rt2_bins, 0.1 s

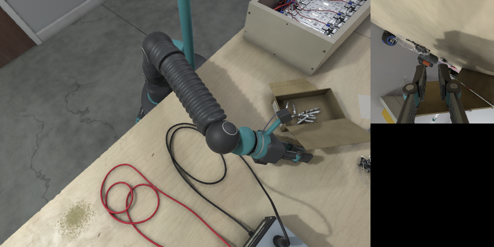R 408 656 44, -24 88 -41, -74 -44 -51, 17. Camera 648 471 592, -38 -23 -90, -34 94 -10

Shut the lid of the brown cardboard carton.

0 125 128 131 128 128 128 210
